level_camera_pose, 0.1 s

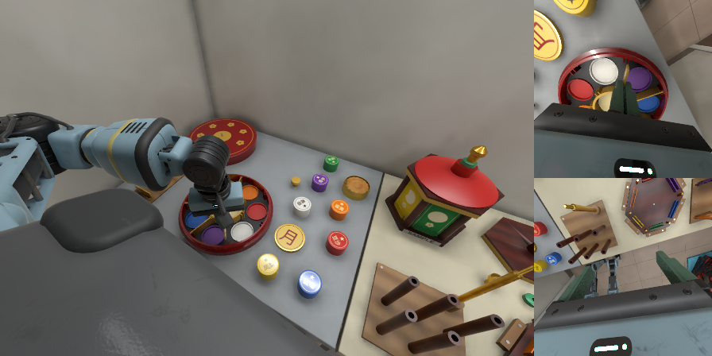R 402 258 -5, 0 100 1, 83 1 -56, 110. L -109 465 292, 0 100 1, -98 0 -17, 2. Base. Head 34 46. Camera 540, 0 72 69, 100 0 0
R600565249500600501583501444110 L473616323500600501402500483002 B500500500 E500500

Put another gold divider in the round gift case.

L473618323500600501401500483000 E499500
